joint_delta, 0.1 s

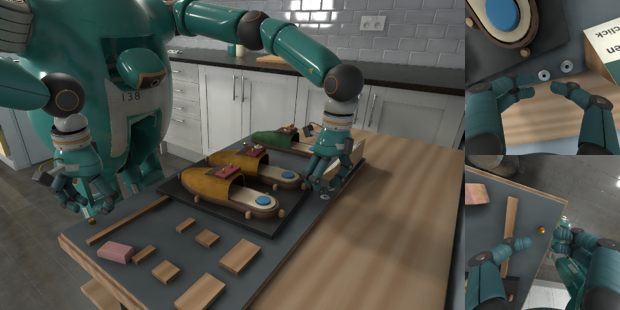R joints 77 83 -94 141 -108 65 59, 263 -261 841, -4 1 -100, -95 -31 3, 30, tips 0 -24 129, 12 23 130, -12 23 130. L joints 96 18 -105 30 -62 71 94, 620 93 839, 0 -2 -100, 40 92 -2, 22, tips 0 20 130, 12 -19 131, -12 -18 131. Torso joints 478. Base. Camera 778 -489 1192, -53 73 -43, 81 58 0

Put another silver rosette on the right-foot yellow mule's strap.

R500500500500500500500501t500501500i500500500m500500500 L500501499504498497502499t500500500i500501500m500500500 B500500500
